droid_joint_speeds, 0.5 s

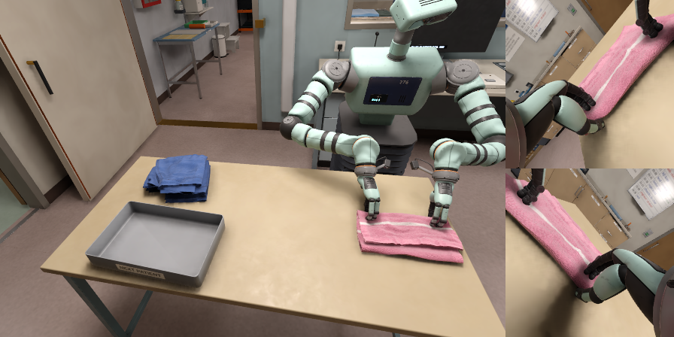R joints 66 44 -51 100 52 -85 85, 626 -112 17, 17 2 -98, 98 10 17, 28, tips 13 18 104, 18 59 105, 3 59 105. L joints 62 32 -42 97 48 -93 81, 626 68 19, 17 -2 -99, -98 11 -17, 28, tips 13 -19 104, 18 -60 105, 4 -60 105. Torso joints 158. Base. Camera 1269 -323 653, -78 -18 -60, -19 98 -5

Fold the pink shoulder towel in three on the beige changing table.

[0.02, -0.02, 0.00, -0.06, 0.00, 0.03, -0.03, 0.82, 0.000, 0.010, 0.000, 0.000, -0.012, 0.000, 0.000, -0.012, 0.000, 0.03, -0.01, 0.00, -0.06, -0.01, 0.04, -0.03, 0.83, 0.000, -0.010, 0.000, 0.000, 0.017, -0.001, 0.000, 0.013, 0.000, 0.000, 0.000, 0.000, 0.000]
